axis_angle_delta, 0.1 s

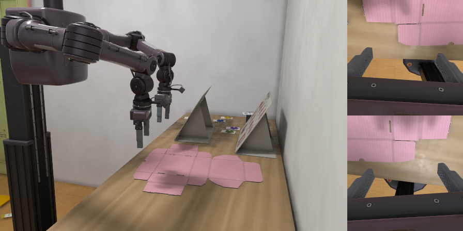R 424 -46 165, -1 9 -100, 9 -99 -9, 110. L 422 294 165, -1 -9 -100, -9 -99 9, 110. Base. Camera 737 -1063 503, -19 96 -23, 98 19 2

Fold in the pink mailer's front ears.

right position: -0.1 0.0 -1.9
left position: 0.0 0.0 -1.8
base: 0.0 0.0 0.0
